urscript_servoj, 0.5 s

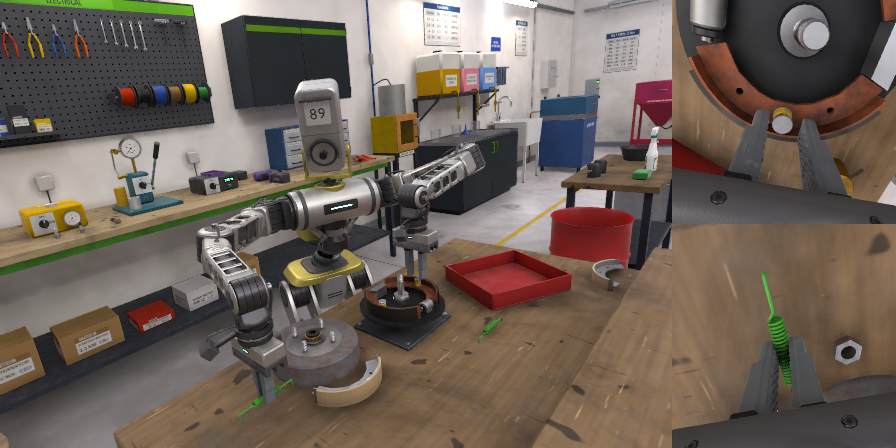R joints 96 43 -101 49 -82 88 -104, 567 -407 58, 0 0 -100, -94 -33 0, 11. L joints 115 26 -106 104 110 -80 3, 402 65 117, 0 0 -100, -95 -32 0, 26. Torso joints 304. Base. Camera 1226 -518 567, -88 39 -28, 43 90 -10
servoj([1.6670, 0.7568, -1.7575, 0.8510, -1.4351, 1.5285, -1.8206]) # right
rq_move(229) # right
servoj([2.0002, 0.4461, -1.8558, 1.8188, 1.9271, -1.3945, 0.0455]) # left
rq_move(194) # left
set_torso([0.304])
set_base([0.000, 0.000, 0.0000])

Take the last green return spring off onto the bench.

servoj([1.5874, 0.7431, -1.7566, 0.8078, -1.4404, 1.4525, -1.8503]) # right
rq_move(255) # right
servoj([1.9997, 0.4457, -1.8562, 1.8176, 1.9271, -1.3948, 0.0446]) # left
